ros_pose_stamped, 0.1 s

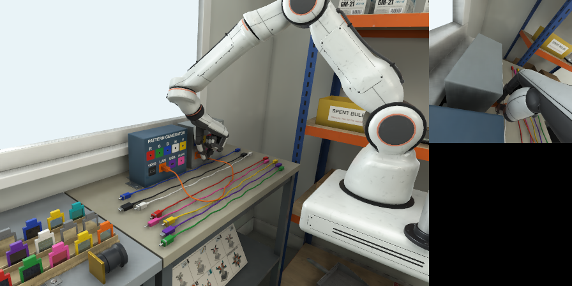R 624 -7 60, 12 -4 -99, -32 -95 0, 0, tips 18 62 175, 27 81 180, 9 64 89, -14 60 80, -31 60 72. Base. Camera 6 783 427, 56 -77 -30, -79 -61 6
pose: {position: {x: 0.6241, y: -0.0068, z: 0.0596}, orientation: {x: 0.985, y: -0.161, z: 0.065, w: 0.009}}
gripper: {position: 0.0000}
thumb: {thumb_x: 0.0176, thumb_y: 0.0623, thumb_z: 0.1750}
index: {index_x: 0.0272, index_y: 0.0815, index_z: 0.1799}
middle: {middle_x: 0.0089, middle_y: 0.0639, middle_z: 0.0893}
ring: {ring_x: -0.0141, ring_y: 0.0603, ring_z: 0.0799}
little: {little_x: -0.0310, little_y: 0.0596, little_z: 0.0724}
base: {forward: 0.0000, left: 0.0000, turn_left: 0.000}

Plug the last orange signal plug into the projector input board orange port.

pose: {position: {x: 0.6339, y: -0.0036, z: 0.0633}, orientation: {x: 0.984, y: -0.159, z: 0.073, w: 0.005}}
thumb: {thumb_x: 0.0243, thumb_y: 0.0819, thumb_z: 0.1669}
index: {index_x: 0.0278, index_y: 0.0517, index_z: 0.1680}
middle: {middle_x: 0.0089, middle_y: 0.0635, middle_z: 0.0895}
ring: {ring_x: -0.0145, ring_y: 0.0604, ring_z: 0.0799}
little: {little_x: -0.0302, little_y: 0.0589, little_z: 0.0728}
base: {forward: 0.0001, left: 0.0000, turn_left: 0.000}
